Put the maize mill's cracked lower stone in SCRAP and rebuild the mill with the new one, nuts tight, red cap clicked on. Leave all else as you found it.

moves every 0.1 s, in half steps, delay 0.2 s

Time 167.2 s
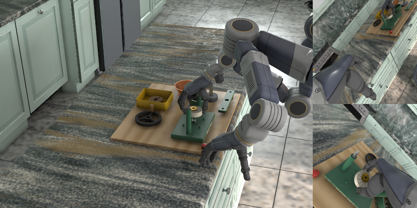C528 R527722655500600499400500509051t515512624i524578625m506579625r490543556l478542551e619709643 L541693524500600500573500432096t515512623i521395624m504394625r487393622l472396602e554621574

hold
R503500499502502501500
R503504497503506499500
R504508495503506499500
R503510497500504500500
R503510499
R502508501t503523496i498488498
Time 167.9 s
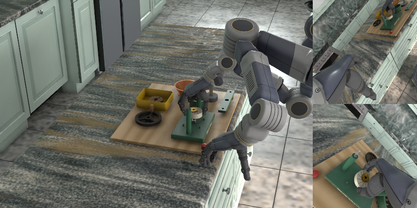C528 R527723654500600500401500513051t515512624i524578625m506579625r490543556l478542551e620710643 L541693523500600500573500432096t515512623i521395624m504394625r487393622l472396602e554621574

R502508501
R504510500
R503510499
R503510499
R503510499
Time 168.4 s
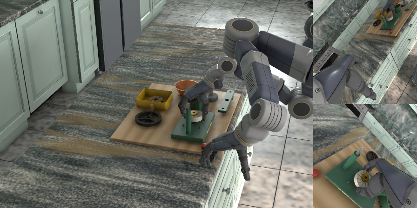C528 R527727654500600500401500513051t517512625i524578625m506578625r490543556l478542551e622710642 L541693524500600500573500432096t515512623i521395624m504394625r487393622l472396602e554621574

R503508499
R503506499
hold
R502502501
R498502504t500523496
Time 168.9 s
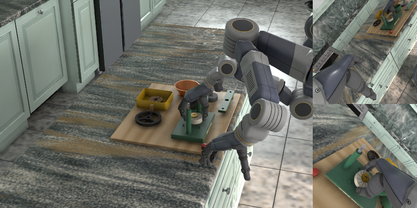C528 R527728654500600500401500513051t517513624i524579625m506579625r490543556l478542551e623710642 L542693523500600500573500432096t515512623i521395624m504394625r487393622l472396602e554621574

R498504504
R499508502
R501514503
R502516501
R503510499
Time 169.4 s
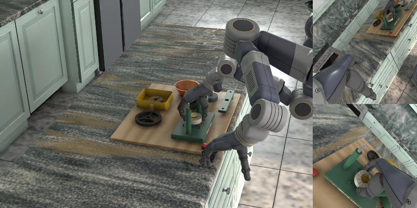C528 R527730655500600500401500513051t515512624i524578625m506578625r490543556l478542551e623710642 L541693523500600500573500432096t515512623i521395624m504394625r487393622l472396602e554621574

R503504499
R503502499
hold
hold
Rt501515498i499493499m500493498
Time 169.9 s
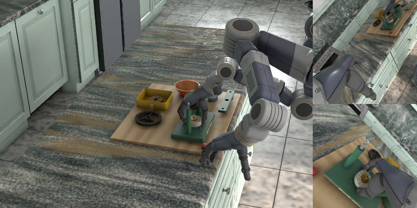C528 R527732655500600500401500513053t515511624i524579625m506579625r490543556l478542551e624710641 L541693524500600500573500432096t515512623i521395624m504394625r487393622l472396602e554621574

Rt500504500i500498500m500498500
Rt500499500i500501500m500501500
Rt500498500i500502500m500502500
Rt500497500i500503500m500503500
Rt500495500i500506500m500506500r500499501l500500501
Rt500497500m500507500r500498504l501498503
Rt500499500i500505500m500507500r500499503l501497504
R502498501t500498500i500505500m500508500r500499506l501497504
R502490501m501507500l500499504
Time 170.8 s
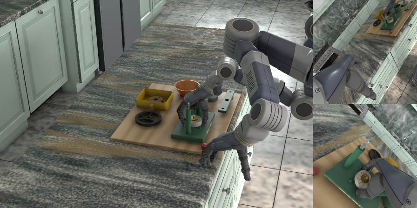C528 R527732655500600500401500513065t515506624i524586625m506586625r490541559l479540554e624710641 L542693523500600500573500432096t515512623i521395624m504394625r487393622l472396602e554621574

R502478501i500502500m501506500
R501458503m500499500r500500502l500501503
R503440508500502500500r500500502l501500502
R506428522500504500500m500497500
R508428538500506500500t500493500i500506500m500504500r500500502l500500501
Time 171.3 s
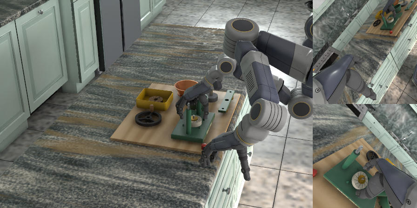C528 R527724656500600500401500514071t515505624i524589625m506591625r490541564l479539559e620710643 L541693523500600500573500432096t515512623i521395624m504394625r487393622l472396602e554621574

R511438557500506500500t500489500i500511500m500510500r500499501e464488531
R514456571500508500500
R516482582500512500500
R517508585500512500500
R516530582500510500500
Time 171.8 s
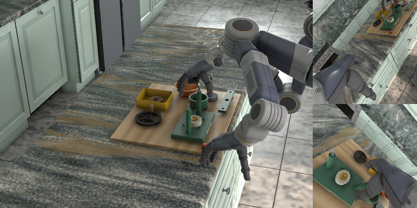C528 R530710673500600500402500522092t515494624i524600625m506600625r490540566l478539560e612707649 L541693524500600500573500432096t515512623i521395624m504394625r487393622l472396602e554621574

R515544575500510500500
R514546566502510501500
R511540552502508501500
R508528533
R506516518500502500500
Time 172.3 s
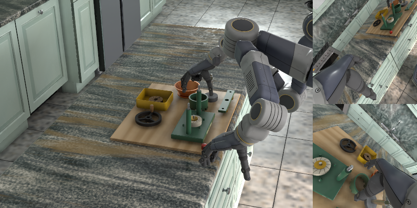C528 R533721692500600500405500530092t515493624i524600625m506600625r490540566l478539560e615708650 L541693524500600500573500432096t515512623i521395624m504394625r487393622l472396602e554621574

R503506508
hold
hold
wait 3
R503508499
R505516498
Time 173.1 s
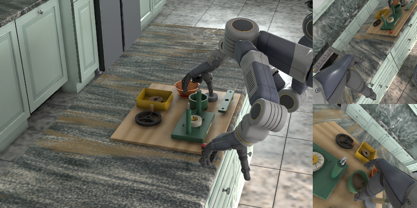C528 R534723695500600500405500531092t515493624i524600625m506600625r490540566l478539560e615708650 L541693524500600500573500432096t515512623i521395624m504394625r487393622l472396602e554621574

R505526498
R504534500t500504500i500495500m500495500
R503526499t500512500i500487500m500487500
R503514499t500512500
R503506499t500511501i500495501m500495500r500500499l500500499
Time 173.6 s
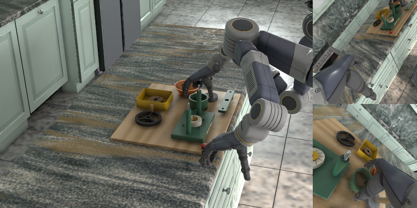C528 R534730695500600500405500531086t515496625i524597625m506597625r490540566l478539560e618709648 L541693524500600500573500432096t515512623i521395624m504394625r487393622l472396602e554621574

Rt501527499i499489501m500488499r500500497l501500497
Rt503545493i498479500m499479497
Rt503549490i498475498m499476496r500500497l501501497
Rt503549488i498473497m500474495r500500497l501501497
Rt503549488r500500497
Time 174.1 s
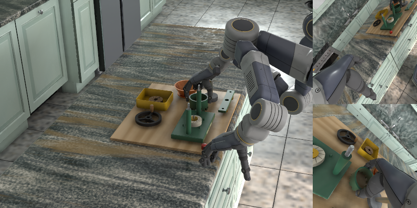C528 R534731695500600500405500531070t516505625i524590626m506590625r490540563l479539557e618709648 L542693523500600500573500432096t515512623i521395624m504394625r487393622l472396602e554621574

Rr500500497l500500498
Rr500500497l500500498
Rt502544491i498478498m500478496l500500498
R501496498t501539493i498480499m500480497r500501498l500501498
R499490497t501535495i498483499m500483498
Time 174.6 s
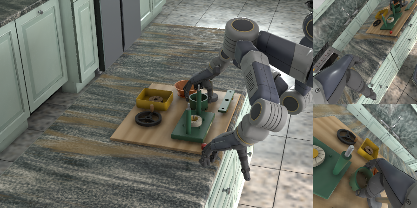C528 R534731695500600500405500531070t516505625i524589626m506590625r491540559l479540553e618709648 L541693524500600500573500432096t515512623i521395624m504394625r487393622l472396602e554621574

R490476494502500501500t501531496i498484499m500484498l500501499
R479460487t501528497i498486499m500485498r499501499l500501499
R466444477t501527498i499486500m500486499
R455436467t501525498i499487500m500487499r499501499
R450432458t501526498r500502499
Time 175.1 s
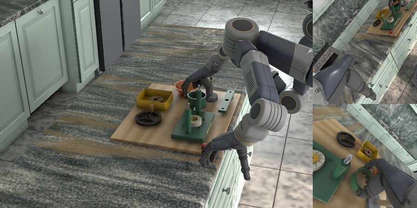C528 R531725693500600501405500531070t515504625i524590625m506590625r490541557l478541551e614707650 L541693524500600499573500432096t515512623i521395624m504394625r487393622l472396602e554621574

R451434450t501531497i498485500m500485498
R463442444t501533496m500484497
R475454436i498484500
R492474430t502535495i498483499m500483497
R510498424
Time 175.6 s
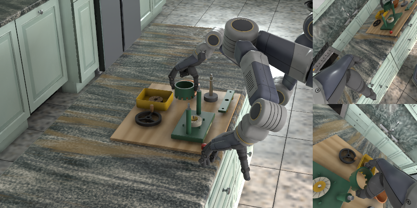C528 R518709680500600501405500531070t515504625i524589626m506590625r490543556l478542551e602703653 L541693524500600499573500432096t515512623i521395624m504394625r487393622l472396602e554621574

R527518423m500483498
R539528425t502534496
R540528439t502532496i499484499m500484498
R536524454
R524518473t502531497i498485500m500485498
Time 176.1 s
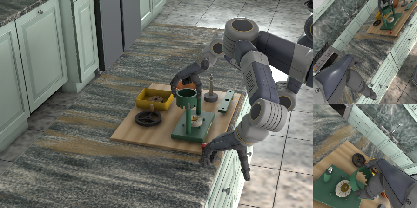C528 R523712660500600501405500531070t515504625i524589626m506590625r490543556l478542551e611707646 L541693523500600500573500432096t515512623i521395624m504394625r487393622l472396602e554621574

R512512487t502530497i498486500m500486498
R506506496t502529497
Rt502530497m500485498
hold
hold
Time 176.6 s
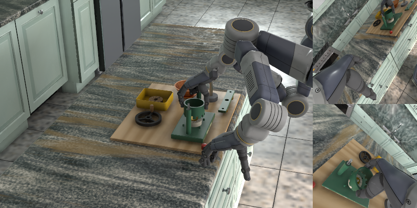C528 R527716654500600501405500531070t515504625i524589626m506590625r490543556l478542551e616709644 L541693524500600500573500432096t515512623i521395624m504394625r487393622l472396602e554621574

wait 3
R501500498
R501502498498500499500
R501504498
R502506501
R503510499
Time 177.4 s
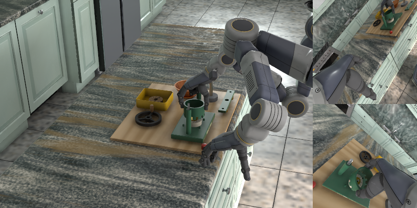C528 R527716654500600500405500531070t515504625i524589626m506590625r490543556l478542551e616709644 L541693524500600500573500432096t515512623i521395624m504394625r487393622l472396602e554621574

R503510499
R503508499
R503508499
R503510499
R503510499
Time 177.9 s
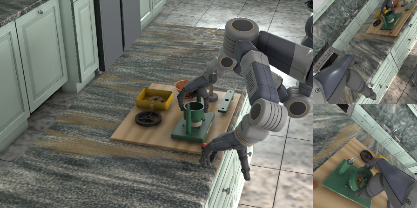C528 R527720654501600500405501531070t515504625i524589626m506590625r490543556l478542551e618709643 L541693524500600500573500432096t515512623i521395624m504394625r487393622l472396602e554621574

R502508501
R502508501
R503508499
R503508499
R503508499
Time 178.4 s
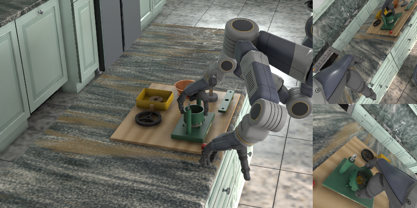C528 R527723654501600500405501531070t515504625i524589626m506590625r490543556l478542551e620709642 L541693524500600500573500432096t515512623i521395624m504394625r487393622l472396602e554621574

R503510499
R503510499
R503508497
Rt502531497i499484500m501484498
hold
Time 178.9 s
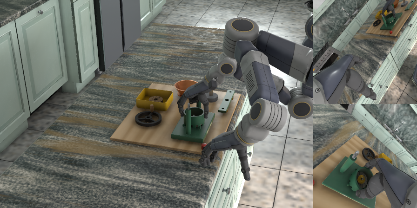C528 R527725654500600500405500531070t515505625i524590626m506590625r490543556l478542551e621710642 L541693524500600500573500432096t515512623i521395624m504394625r487393622l472396602e554621574

hold
R503500499t501521499i499490500m500489499
Rt500505500i499498500m500498500
Rt500499500i500501500m500501500
Rt501498500i500503500m500502500
R503500499t501497500i500504500m500503500
Rt501496500i500505500m500504500r500499501l500500501
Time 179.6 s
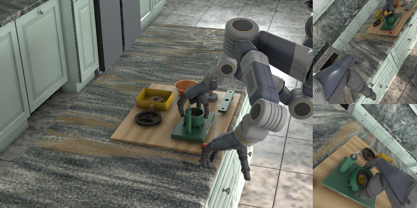C528 R527726654500600500405500531075t514502624i524591626m507592625r490543556l478542551e621710642 L541693523500600500573500432096t515512623i521395624m504394625r487393622l472396602e554621574

Ri500503500r500498504l500500503
Rl500499503
R502496501t500495500i499504500m500505500r500499506l501498505
R502488501r500499505l500499503
R502474501i500503500r500499504l500500503
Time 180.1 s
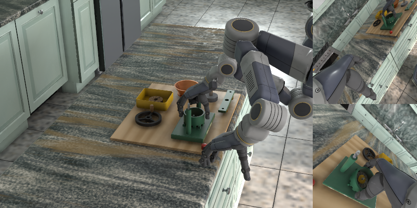C528 R527725654501600500405501531085t515497624i524597626m507597625r490541560l478540555e621710642 L541693523500600500573500432096t515512623i521395624m504394625r487393622l472396602e554621574

R502454501r500500502l500500502
R503436508499500502500r500500502
R511426522r500500502
R518424540t500506500i500495500m500494500l501499502
R525434560501500503500t500512500i500489500m500488500
